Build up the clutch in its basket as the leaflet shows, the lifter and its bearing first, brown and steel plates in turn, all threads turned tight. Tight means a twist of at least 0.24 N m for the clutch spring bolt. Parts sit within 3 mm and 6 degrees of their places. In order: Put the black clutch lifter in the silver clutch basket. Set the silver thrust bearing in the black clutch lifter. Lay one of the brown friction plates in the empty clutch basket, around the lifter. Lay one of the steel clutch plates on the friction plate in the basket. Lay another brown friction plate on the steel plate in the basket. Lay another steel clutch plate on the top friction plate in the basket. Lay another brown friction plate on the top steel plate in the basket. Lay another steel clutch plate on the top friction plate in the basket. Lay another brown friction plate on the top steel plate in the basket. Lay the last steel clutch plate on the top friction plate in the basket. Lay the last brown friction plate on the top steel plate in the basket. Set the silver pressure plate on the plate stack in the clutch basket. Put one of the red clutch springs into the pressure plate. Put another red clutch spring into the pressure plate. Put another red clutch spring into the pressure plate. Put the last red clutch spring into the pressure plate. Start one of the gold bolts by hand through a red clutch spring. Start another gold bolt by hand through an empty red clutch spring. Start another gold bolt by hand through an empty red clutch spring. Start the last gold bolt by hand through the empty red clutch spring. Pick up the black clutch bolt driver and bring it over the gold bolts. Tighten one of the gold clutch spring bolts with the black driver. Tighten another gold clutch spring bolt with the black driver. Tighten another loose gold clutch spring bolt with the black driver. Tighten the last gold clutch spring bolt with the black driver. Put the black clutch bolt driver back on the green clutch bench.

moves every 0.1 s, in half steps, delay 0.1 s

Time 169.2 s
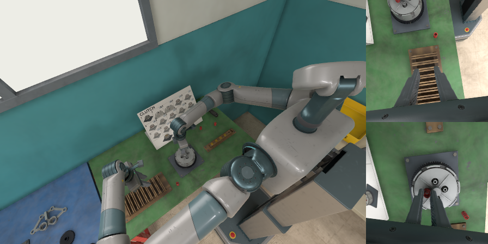C554 R484743373500600500533500406016e553670423 L439721319523596515556500417034e455645230

hold
R504500499
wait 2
R503498500
R503498500500500500510
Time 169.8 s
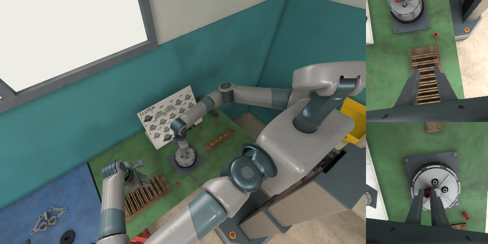C554 R484744372500600500533500406016e553671423 L439721319523596515556500417034e455645230

R503498500500500500509
hold
hold
hold
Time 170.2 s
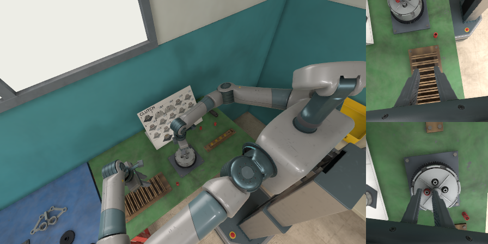C554 R484744373500600500533500406025e553671423 L439721319523596515556500417034e455645230

hold
R515474505 L513480502500504503500
R535454511 L528470507500510506500
R569444526 L563486518501526513500
R602450539e555480580 L597520527499542517497
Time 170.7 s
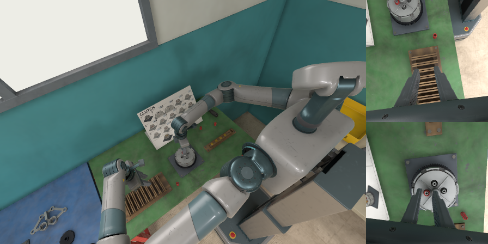C554 R486740373500600500533500406025e554670425 L440719319522597515554501416034e455645230

R627458548e573484593 L622552534498552521500
R636462551 L632566535496558523500
R638464551 L628574534496558523500
R638464551 L616582531497560520500
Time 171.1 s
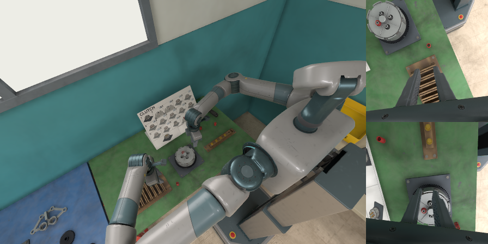C554 R505733380499600500533500406025e565667438 L458726324513599508528504404031e452643234

R639464548 L593598523495560518500
R638464551 L567612516494558517500
R638464551 L541620508494550514500
R638466551 L523616504494540511500
